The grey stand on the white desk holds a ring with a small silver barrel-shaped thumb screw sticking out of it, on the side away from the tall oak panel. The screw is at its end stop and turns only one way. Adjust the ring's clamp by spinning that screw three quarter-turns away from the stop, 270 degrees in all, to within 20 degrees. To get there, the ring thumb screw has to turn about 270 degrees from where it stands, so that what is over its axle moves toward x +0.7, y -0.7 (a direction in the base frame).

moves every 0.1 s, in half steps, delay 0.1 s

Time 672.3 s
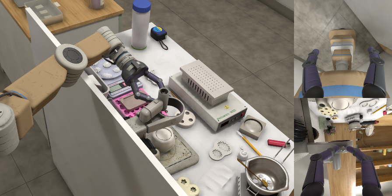C544 R522700456565528430575491566019t500482645i500518647e456660442 L377687448500600500599500483126t500575646i500426647e323609449

Rt500499501
R497496493503502496500
R495496495508502491500
R495496495513504482500
R495494495518506477500
R495496493523508472500
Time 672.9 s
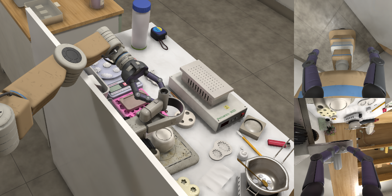C544 R522700456566527430575484564020t500481646i500518647e455660442 L377687448500600500599500483126t500575646i500426647e323609449

R495494495526506470500
R497494495526506470500
R496496497526508470500
R497498495528508470500
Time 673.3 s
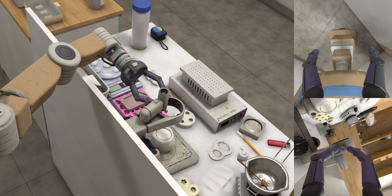C544 R522700456568525431572458555020t500481646i500518647e451660443 L377687448500600500599500483126t500575646i500426647e323609449

R495496495528506470500
R495494495526506470500
R495494495526506470500
R497496495525506472500
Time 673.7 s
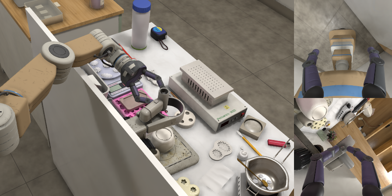C544 R522700456569523432563434541020t500481646i500518647e447661444 L377687448500600500599500483126t500575646i500426647e323609449

R497496495523504474500
R497496495518504479500
R497496495512502488500
hold
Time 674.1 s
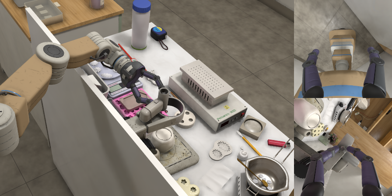C544 R522700456571521432551418528020t500481646i500518647e444662445 L377687448500600500599500483126t500575646i500426647e323609449

R497496495502500498500
hold
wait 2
Rt500506500i500494500
hold
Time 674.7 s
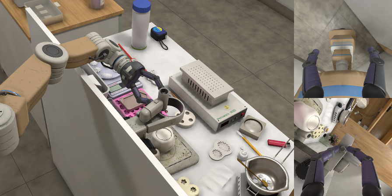C544 R522700456571521433549416525020t500481646i500518647e443662445 L377687448500600500599500483126t500575646i500426647e323609449

Rt500506500i500494500
Rt500506500i500494500
Rt500504498i500494498
Rt500510495i500485493
Rt500516491i500476487
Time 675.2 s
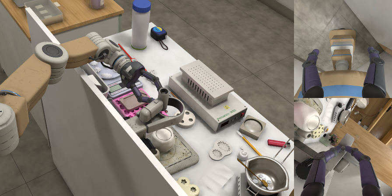C544 R522700456571521433549416525009t500487647i500513648e443662445 L377687448500600500599500483126t500575646i500426647e323609449

Rt500518491i500475486
R496494497i500475487
hold
hold
R496494497495498503500
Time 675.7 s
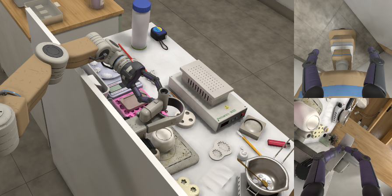C544 R522700456571521433549416525007t500488646i500511646e444662445 L377687448500600500599500483126t500575646i500426647e323609449

R496494497493498507500
R496494497485496516500
R496494497480496523500
R497494495475494528500
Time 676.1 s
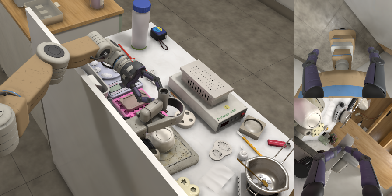C544 R522700456570522432555423532007t500488646i500511646e444662445 L377687448500600500599500483126t500575646i500426647e323609449

R497494495475494528500
R497494495472492530500
R497494495472494530500
R497494495474494530500
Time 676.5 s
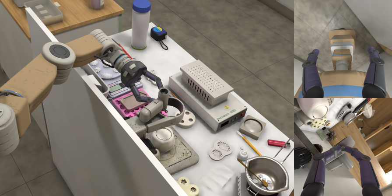C544 R522700456569524432567443548007t500488646i500511646e448661444 L377687448500600500599500483126t500575646i500426647e323609449

R497494495474492530500
R497494495474492530500
R497494495474492530500
R497494495474492530500
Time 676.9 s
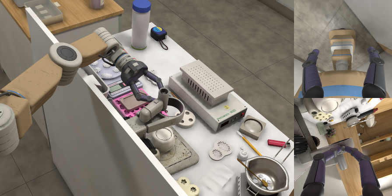C544 R522700456567526430574468559006t500488646i500511647e453660443 L377687448500600500599500483126t500575646i500426647e323609449

R497494495479492527500
R497494495484494520500
R497494495490496512500
hold
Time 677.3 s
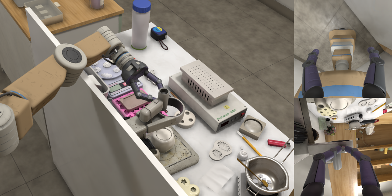C544 R522700456566528430575490566006t500489645i500512647e456660442 L377687448500600500599500483126t500575646i500426647e323609449

R497494495498500502500
hold
hold
Rt500513494i500480490
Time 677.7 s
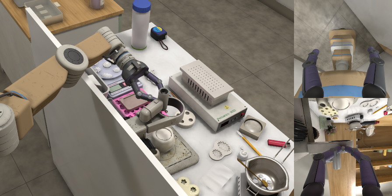C544 R522700456565528429575492566008t500488646i500512647e457661441 L377687448500600500599500483126t500575646i500426647e323609449

Rt500504498i500493497
Rt500499500i500501500
Rt500497500i500503500
Rt500495500i500505500
Rt500495500i500506500
Rt500495500i500504500
Rt500498500
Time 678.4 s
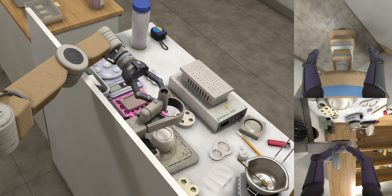C544 R523700456565528429575492566018t500482646i500517647e457661441 L377687448500600500599500483126t500575646i500426647e323609449

hold
R495496493t500501500
hold
R497496493503500496500
R497496495508502491500
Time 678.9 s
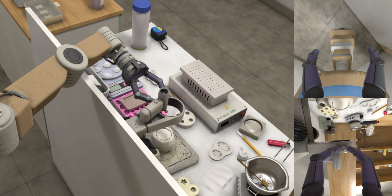C544 R522700456565528429575492566020t500481646i500518647e457661441 L377687448500600500599500483126t500575646i500426647e323609449

R495496495515504482500
R495494495521506475500
R495494495523508472500
R495496495525508472500
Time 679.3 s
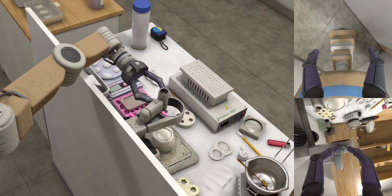C544 R522700456566527430575478562020t500482646i500518647e455660442 L377687448500600500599500483126t500575646i500426647e323609449

R497496493526508470500
R497496495526506468500
R495496495526506468500
R495496495526506470500
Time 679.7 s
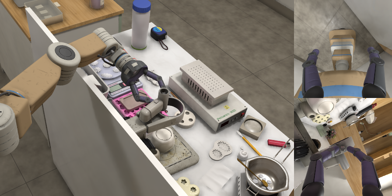C544 R523700456568524431570452552020t500482646i500518647e451661443 L377687448500600500599500483126t500575646i500426647e323609449

R497494495528506470500
R497496495527506472500
R497496495525506472500
R497496495523506474500
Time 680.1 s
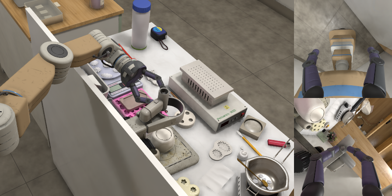C544 R522700456570523432560429537020t500482646i500518647e446661445 L377687448500600500599500483126t500575646i500426647e323609449

R497496495518504481500
R497496495512502488500
R496496497505500493500
hold
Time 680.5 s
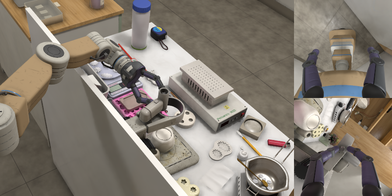C544 R523700456571521432550417526020t500482646i500518647e444662445 L377687448500600500599500483126t500575646i500426647e323609449

R497496495
hold
Rt500504500i500494499
hold
R495496495t500504500
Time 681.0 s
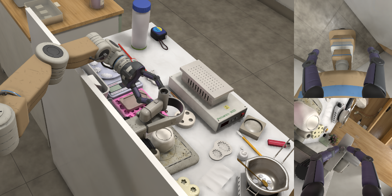C544 R522700456571521433548416525019t500482646i500518647e444662445 L377687448500600500599500483126t500575646i500426647e323609449

Rt500504500i500495500
Rt500504500i500496500
Rt500500501i500499500
Rt500506498i500491496
Rt500512494i500481491
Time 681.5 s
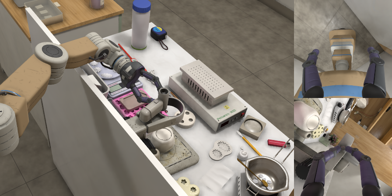C544 R522700456571521433549416525010t500486647i500513647e443662445 L377687448500600500599500483126t500575646i500426647e323609449

Rt500517491i500475487
hold
Rt500516492i500475487
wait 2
R497496495497500504500
R497496495492498509500
R497494495485496516500
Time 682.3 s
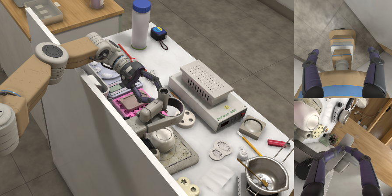C544 R522700456571521432549417526007t500488645i500511646e444662445 L377687448500600500599500483126t500575646i500426647e323609449

R497494495480496523500
R497494495477494526500
R497494495475494528500
R497494495472494530500
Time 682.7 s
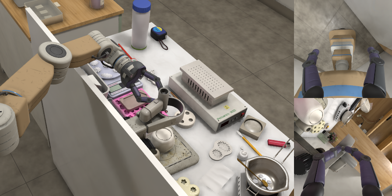C544 R522700456570522432559429538007t500488645i500511646e446661445 L377687448500600500599500483126t500575646i500426647e323609449

R497494495474494530500
R497494495474492530500
R497496495474492530500
R497496495474492530500
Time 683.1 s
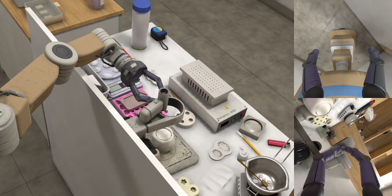C544 R522700456568525431570452552006t500488645i500511646e450660444 L377687448500600500599500483126t500575646i500426647e323609449

R497494493474492530500
R497494493475492528500
R497496493477494526500
R497496493484496520500
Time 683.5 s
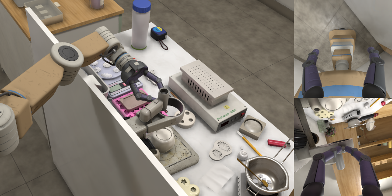C544 R522700456567527430575478563006t500489645i500512646e454660442 L377687448500600500599500483126t500575646i500426647e323609449

R497496495490496512500
R497494493495498505500
hold
hold
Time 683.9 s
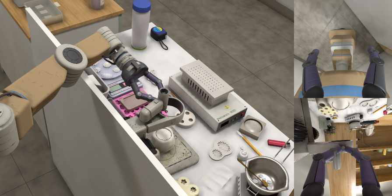C544 R522700456565528430575492566006t500489645i500512646e456660442 L377687448500600500599500483126t500575646i500426647e323609449

R497496495t500511495i500480490
Rt500504499i500493498
Rt500499500i500501500
Rt500497500i500503500
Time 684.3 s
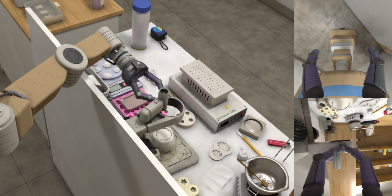C544 R522700456565528429575492566007t500488645i500512647e456661441 L377687448500600500599500483126t500575646i500426647e323609449

Rt500495500i500505500
Rt500482500i500518499
Rt500479501i500519500
Rt500485501i500515500
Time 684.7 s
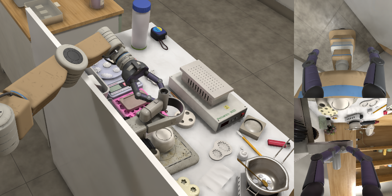C544 R523700456565528430575492566020t500481645i500518647e456661441 L377687448500600500599500483126t500575646i500426647e323609449

Rt500493500
Rt500499500
hold
Re491500505
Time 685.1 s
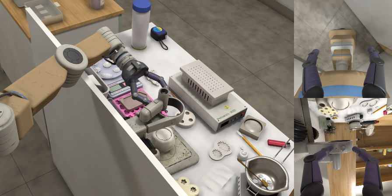C544 R522700456565528430575492566050t500466646i500533647e456661441 L377687448500600500599500483126t500575646i500426647e323609449

hold
R495494495
hold
R492494497502498502500
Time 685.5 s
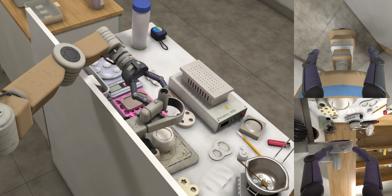C544 R522700456565528430575491566050t500466646i500533647e455660442 L377687448500600500599500483126t500575646i500426647e323609449

R490492500504496503500
R485486505506494503500
R481482507508494503500
R474474510509492506500
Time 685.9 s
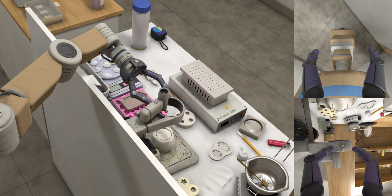C544 R521699457567531432573491568050t500466646i500533647e453658443 L377687448500600500599500483126t500575646i500426647e323609449

R470468511509492506500
R463462512509492508500
R461458512509492508500
R459452511509492506500
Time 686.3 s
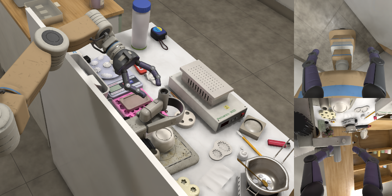C544 R515694461569538439569490572050t500466646i500533647e445650446 L377687448500600500599500483126t500575646i500426647e323609449

R459452511509492506500
R466460506
R475470502504498503500
R488484498
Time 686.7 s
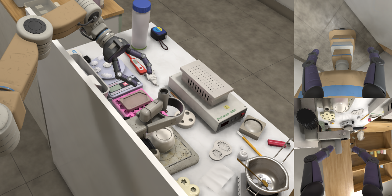C544 R508686464571543444566488574050t500466646i500533647e436643447 L377687448500600500599500483126t500575646i500426647e323609449

hold
R497498495500500500500
R497498495
hold
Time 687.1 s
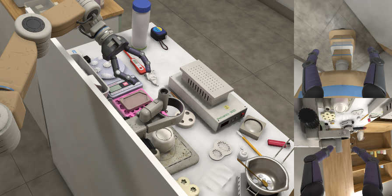C544 R507685464571544445566488575050t500466646i500533647e435641447 L377687448500600500599500483126t500575646i500426647e323609449

hold
hold
R499496494
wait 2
R497498495
hold
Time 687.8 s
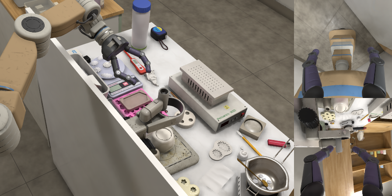C544 R507685464571544445566488575050t500466646i500533647e435642447 L377687448500600500599500483126t500575646i500426647e323609449

hold
hold
hold
hold
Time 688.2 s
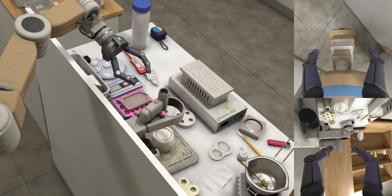C544 R507685464571544445566488575050t500466646i500533647e435642447 L377687448500600500599500483126t500575646i500426647e323609449

hold
hold
hold
hold
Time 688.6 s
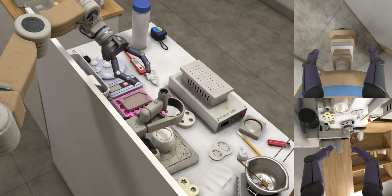C544 R507685464571544445566488575050t500466646i500533647e435642447 L377687448500600500599500483126t500575646i500426647e323609449

done
